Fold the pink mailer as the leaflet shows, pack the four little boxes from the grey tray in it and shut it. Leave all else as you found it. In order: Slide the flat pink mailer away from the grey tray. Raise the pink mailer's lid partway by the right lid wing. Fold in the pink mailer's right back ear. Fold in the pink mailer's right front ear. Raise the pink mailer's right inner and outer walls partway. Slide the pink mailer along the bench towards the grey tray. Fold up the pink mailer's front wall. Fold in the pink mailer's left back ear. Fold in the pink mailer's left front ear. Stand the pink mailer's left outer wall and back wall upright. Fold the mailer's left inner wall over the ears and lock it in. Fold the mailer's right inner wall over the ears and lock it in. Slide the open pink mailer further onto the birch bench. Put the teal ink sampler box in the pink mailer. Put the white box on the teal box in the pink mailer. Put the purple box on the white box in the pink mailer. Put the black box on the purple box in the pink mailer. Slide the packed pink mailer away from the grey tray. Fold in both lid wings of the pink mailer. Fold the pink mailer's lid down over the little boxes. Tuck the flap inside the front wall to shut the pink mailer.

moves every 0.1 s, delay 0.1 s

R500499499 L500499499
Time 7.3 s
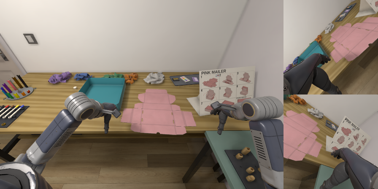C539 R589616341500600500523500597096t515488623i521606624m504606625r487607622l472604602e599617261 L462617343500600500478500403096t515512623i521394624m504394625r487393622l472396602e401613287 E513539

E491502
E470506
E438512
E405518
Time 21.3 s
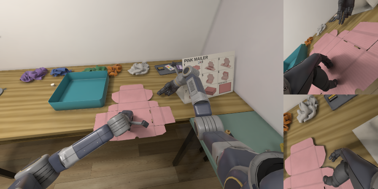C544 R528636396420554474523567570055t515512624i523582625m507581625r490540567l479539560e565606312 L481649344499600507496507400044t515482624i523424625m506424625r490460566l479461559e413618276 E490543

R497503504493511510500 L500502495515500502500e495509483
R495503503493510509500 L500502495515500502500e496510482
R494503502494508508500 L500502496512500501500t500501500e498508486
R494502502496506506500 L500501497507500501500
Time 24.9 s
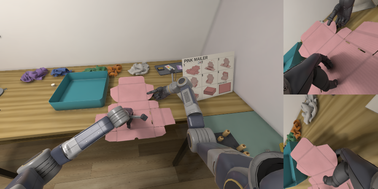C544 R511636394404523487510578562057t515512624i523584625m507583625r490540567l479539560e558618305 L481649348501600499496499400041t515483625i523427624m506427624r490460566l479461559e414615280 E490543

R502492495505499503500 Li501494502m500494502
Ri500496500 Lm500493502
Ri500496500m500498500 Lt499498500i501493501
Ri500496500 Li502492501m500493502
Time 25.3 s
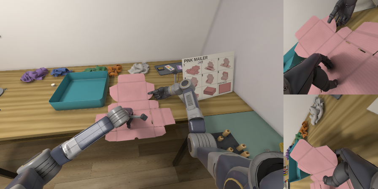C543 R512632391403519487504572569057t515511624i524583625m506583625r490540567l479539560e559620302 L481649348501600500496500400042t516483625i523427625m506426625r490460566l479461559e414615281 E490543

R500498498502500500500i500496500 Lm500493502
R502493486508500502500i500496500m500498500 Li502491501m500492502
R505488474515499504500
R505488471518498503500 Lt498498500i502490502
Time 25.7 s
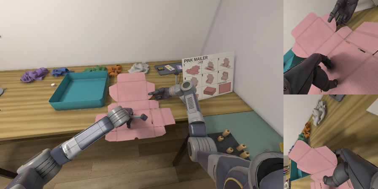C544 R512630387402518488503566575056t515511624i524582626m507583626r490540567l479539560e559623299 L481649348501600499496499400042t516483624i523426625m506425625r490460566l479461559e414615280 E490543

R504492475518497502500 Lm500492503
R504497478518496502500m499497499
R504500479518496502500i500498499m499496499 Li502490501m500492502
R504502479518496501500 Lt499500499i502489501
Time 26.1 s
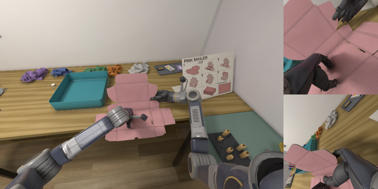C543 R514626377402518489497542591056t515511624i524580626m507583626r490540567l479539560e557631286 L481649348501600500496500400041t515482625i523426626m506424625r490460566l479461559e414615281 E490543

R504503479518496500500
R504504478518496499500i499500500 Li502488501
R504505478518496498500m499496499
R505507478518496496500i500502500 Lt501501501
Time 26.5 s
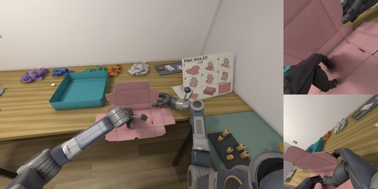C543 R515627368403521489492516598055t515511624i524580625m507583625r490540567l479539560e555636276 L481649348501600500496500400042t514482624i523426625m506424625r490460566l479461559e414615281 E490543

R505509479517496495500 Li502487501
R504508483514496493500m499495499
R503507487511496493500
R502505492506498495500 Li503487500
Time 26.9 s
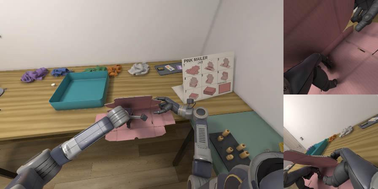C543 R517630360406532489486493599056t515511624i524581625m506583625r490540567l479539560e553638268 L481649348501600500496500400042t514482624i523425625m506424625r490460566l479461559e414615281 E490543

R501504497502499497500 Lm501492503
R501502500500500497500m500495499 Lt501502500i503487500
R500500502498500496500
R500497508497501493500 Li500493501
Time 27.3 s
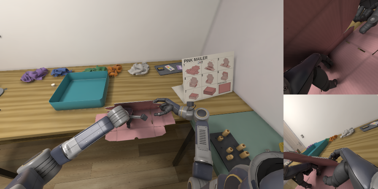C543 R517631358408537490485490598056t515511624i524581625m506582625r490540567l479539560e553638266 L481649348501600499496499400046t515482624i525419625m506424625r490460566l479461559e414615281 E490543

R499494515496502491500m500495499 Lt501499500i499495500m500496502
R500494520496502490500 Lt501493499i498502500m500502500r500500499l500500499
R501497523497502489500 Lt501487498i498507499m500505499r500500497l501500497
R502499526498502488500m500498499 Lt502482497i498510500m500508499
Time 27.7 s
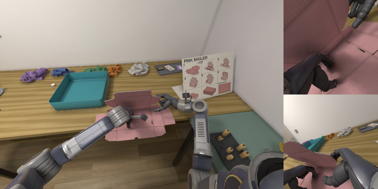C543 R517628365413549490486496599054t515511624i524581625m506579625r490540567l479539560e555637273 L481649348501600499496499400045t514482624i525419625m506425625r490460565l478461559e414615281 E490543

R503500528499502487500m500499500 Li498509500m500507499r500500497l501499497
R506501526497501486500m501500500 Lt501494499i499508500m500502500r500500497
R510501523495500485500m501501500 Lt499515503i500501501m500492502r500500502l500500503
R516504520493499484500m500502500e515481531 Lr500499503
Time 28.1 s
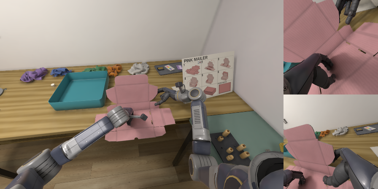C544 R520629376425565489488503599054t515511624i524582625m506579625r490540567l479539560e558632284 L481649349501600500496500400025t516467622i524423625m506431624r490460562l479460556e414615280 E490543

R520508516491499484500i500500501m500503501 Lt499513502m500493501r500499503
R516515510493500488500 Lt499513501i499502501m500494501r500500502
R507522503496500493500m500501500 L499514495t499513501i499503501m500494501
R496533494 Lt499512501i499503501
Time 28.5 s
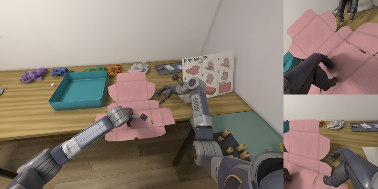C544 R528635381439576480488516598056t515511624i524582626m507582626r490540567l479539560e563625295 L481649349501600500496500400040t515479624i524422625m506425625r490459566l479461559e414615280 E490543

R488539487500500498500 Lt499509500m501496501
R489527489500500499500 Li499504500
Lt500504500
Lt500499500i499505500
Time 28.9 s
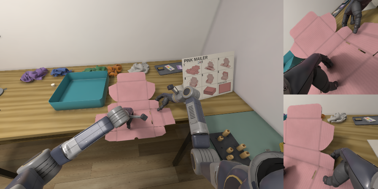C544 R525647378441578479489517598056t515511624i524582626m507582625r490540567l479539560e561629289 L481649349501600500496500400051t514488624i524422626m506423625r490460566l479461559e414615280 E490543

Lt501495500m500499501
Lt501494500
Lt501493500i499506500
R499501501 Lt501493500
Lt501492500
Li499507499m500500501
Lt501493500i499508500
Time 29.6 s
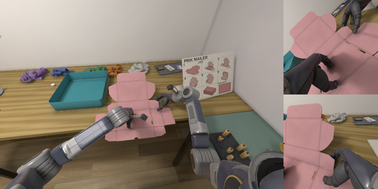C544 R524647378441578479489517598056t515511624i524582626m507581625r490540567l479539560e560629290 L481649348501600500496500400048t515486624i524422626m506422625r490460566l479461559e414615281 E490543

hold
Lt500494500m500501502
R501498497 Li499509499
R504493491
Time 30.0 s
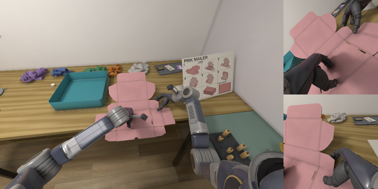C544 R524647378441578479489517598056t515511624i524582626m507581625r490540567l479539560e560629290 L481649349501600500496500400044t515482625i524423626m506423625r490460566l479461559e414615281 E490543

R503487485
R498483480 Li500500499
R491482479i500499499 Lt500497499i500495500m500502501
R483483481 Lt500498499i501494500
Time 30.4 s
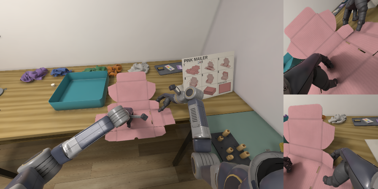C544 R525642371441578480489517598056t515511624i524583626m507581625r490540567l479539560e560631286 L481649348500600499496499400040t515481625i523430625m506422625r490460566l479461559e414615281 E490543

R477488486 Li501496501
R474493491 Li501497501
R473499495 Lt499498500i500496501m500503502
R475504500 Lt499499500
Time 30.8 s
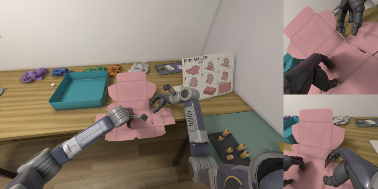C544 R516637366441578480489517598056t515511624i523582625m507581625r490540567l479539560e558632284 L481649348500600500496500400041t516481624i524427625m507422625r490460566l479461559e414615281 E490543

R480505503 Li500495501
R488504503i500500501 Lm500504502
R495503502 Lt499500500i500494501
R497502501 Lm500504502
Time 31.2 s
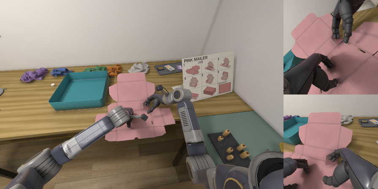C544 R508639366441578479489517598055t515511624i524581625m507581625r490540567l479539560e556632284 L481649349500600500496500400042t515481624i523426625m506422625r490460566l479461559e414615281 E490543

R505499499 Li501494501m500504502
R518495497 Lt499501501i501493501
R529496499 Lm500504502
R534501506
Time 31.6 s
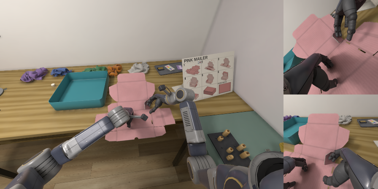C544 R513638366441578480489517598055t515511624i524581626m507581625r490540567l479539560e557632284 L481649349500600500496500400042t515481624i524424626m507423626r490460566l479461559e414615281 E490543

R531505508501499500500 Li500495500m499505501
R523504503502498500500 Lt498502500
R515500497505495501500 Li500497500
R510499492510492501500 Lm500504501
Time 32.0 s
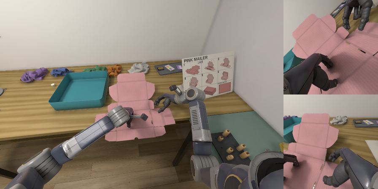C544 R525639368441578480486515598055t515511624i524581626m507581625r490540567l479539560e559632284 L481649349500600500496500400044t515482625i524421626m506424626r490460566l479461559e414615281 E490543

R508499489513489502500 Li500499500
R506499488513488502500 Lt499502500i500500499
R505499488514488502500
R503499487514487502500 Li500502500
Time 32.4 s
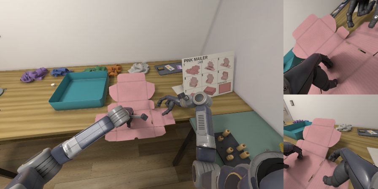C544 R528639364441579484472498596055t515511624i524581626m507581625r490540567l479539560e560634279 L481649349500600500496500400045t515482625i524421625m506424625r490460566l479461559e414615281 E490543

R503499487514487502500 Lm500504501
R503499486514487502500 Lt499502500i500502501
R503501485514487503500 Li500502500
R503502484514488503500 Li500502500
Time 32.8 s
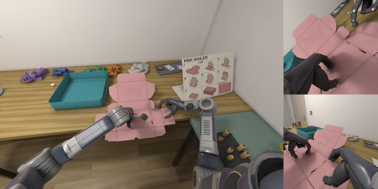C544 R530638358441580491453475584055t515511624i524581626m507581625r490540567l479539560e559636274 L481649349500600500496500400044t515482625i524422626m506424625r490460566l479461559e414615281 E490543

R503503483514488502500 Li500503500
R503504482514487502500
R503507481514487502500 Lm500503501
R502508480514487502500 Li500503500
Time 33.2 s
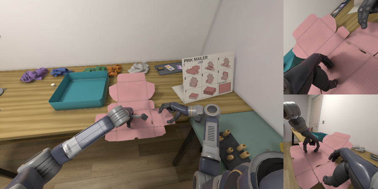C544 R532640350439579497440456567055t515511624i524581626m507581625r490540567l479539560e558637269 L481649349500600500496500400044t515483624i524422626m507424625r490460566l479461559e414615281 E490543

R501509481514487502500 Li500504500m499503501
R501509483514488502500 Lt498502500
R500510485513488502500 Li499504499
R498509487514487502500 Lm499502500
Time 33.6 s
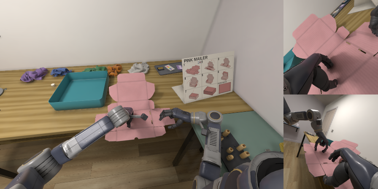C544 R532644343437577502431442543055t515511624i524581626m507581625r490540567l479539560e556638265 L481649349501600500496500400044t515483624i524423626m506424625r490460566l479461559e414615281 E490543

R496510490514487502500 Li500504499
R493511493514487502500 Lt499502500i501500500m500503501
R490510494512489502500
R488507495509492501500 Lt499503500i500499501
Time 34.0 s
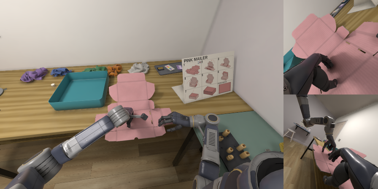C544 R530648339433574506427433516055t515511624i524581626m507581625r490540567l479539560e557638266 L481649349500600499496499400042t515482624i524426625m506423625r490460566l479461559e414615281 E490543

R485498496505495501500 Li500498501
R482486497502497500500
R481478498500499498500 Li500497501
R481474498500500495500
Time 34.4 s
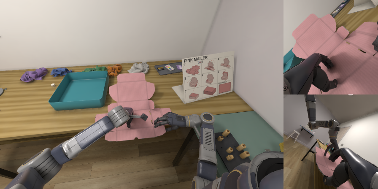C544 R524646337433574506427432507057t515510624i524581626m507581625r490540567l479539560e556638265 L481649349500600500496500400043t515483624i524426625m506423625r490460566l479461559e414615281 E490543

R478476498499500493500t500503500 Li500496501
R474482498499500492500
R471489497499500492500t500504500
R470496497500501492500e500500498 Lt500502501i500495501
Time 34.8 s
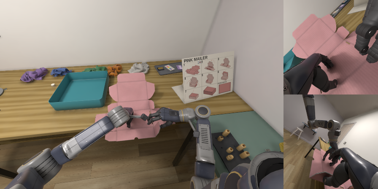C544 R514637337441581505420441507057t515510624i524581626m507581625r490540567l479539560e555638266 L481649349501600500496500400043t514483624i524426625m506423625r490460566l479461559e414615281 E490543

R473501497500501493500t500504500 Lm500504502
R478506498499500495500
R484507498499500497500t500504500 Li500494500
R491506499500500498500t501504500 Lm500504501
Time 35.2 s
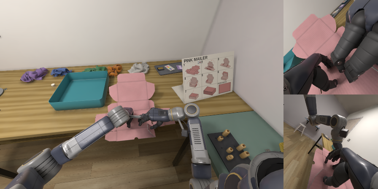C543 R505638336449586505415448508056t514511624i524581626m507581625r490540567l479539560e555638266 L481649349501600500496500400043t515483625i523425626m506423625r490460566l479461559e414615281 E490543

R496503499t501503500 Lt500502500i501495500
Li501498500
R508497501500500503500 Lt500501500i501499500
R523491502501500506500 Li501500500
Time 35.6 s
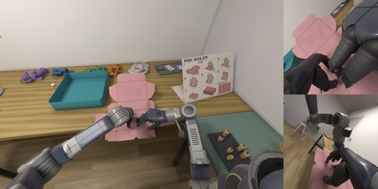C544 R503639335450586504414450508053t515514624i524581626m507581625r490540567l479539560e554638265 L481649349500600500496500400046t515483624i524421625m507424625r490460566l479461559e414615281 E490543

R534493503501500509500t501500500 Li500501500
R537503504501500510500t500498500
R529507503501500508500 Li500502500
R513504501500500504500t499498500
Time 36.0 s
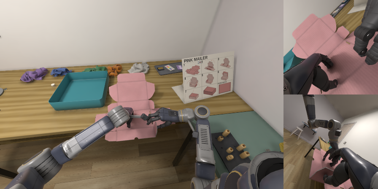C544 R515638337440580506420440507052t516514624i524581626m507581625r490540567l479539560e556638265 L481649349500600500496500400046t515483624i524421625m507424625r490460566l479461559e414615281 E490543

Li500503500
R499500500t500499500
Lt500499500i499504500m499503501
hold
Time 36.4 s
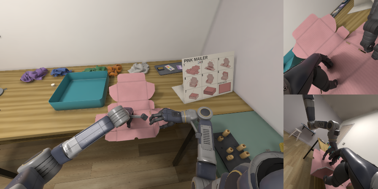C544 R518639337437578506423437507054t515512624i524581626m507581625r490540567l479539560e556638265 L481649349500600500496500400046t515483624i524421625m507424625r490460566l479461559e414615281 E490543

R507499502 Li499505500
R525497507500498500500
R542496512500496501500 Li500506500
R548496515500495501500
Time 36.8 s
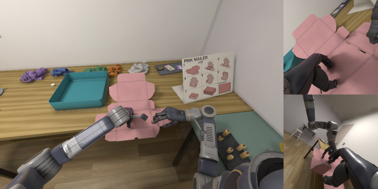C544 R526638339437578505423437506054t515512624i524581626m507581625r490540567l479539560e558637268 L481649349501600500496500400046t515483624i524421626m506424625r490460566l479461559e414615281 E490543

R547501518500495502500e533483528 Li500507500m500502501
R541511522500494504500e541478526
R532522522500495504500e538477523 Lt501498500
R514530515500497502500e521484516 Li499508499
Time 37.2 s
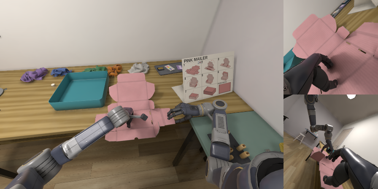C544 R543639346434575500425434500054t515512624i524581626m507581625r490540567l479539560e572630280 L481649349501600500496500400046t515484624i524422626m506424625r490460566l479461559e414615281 E490543

R497528507500499501500e505494507
R484515501 Lt501497500
R481499498500500499500 Li499507499
R485484499500500497500
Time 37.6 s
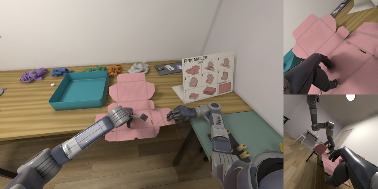C544 R544649350431573498427431498054t515512624i524581626m507581625r490540567l479539560e576627284 L481649349501600500496500400043t515483624i523426625m506424625r490460566l479461559e414615280 E490543

R487472500501500494500 Li500502499m499502501
R484462500501500490500 Li501497500
R477457499500500488500 Li501494501
R469457497500500486500
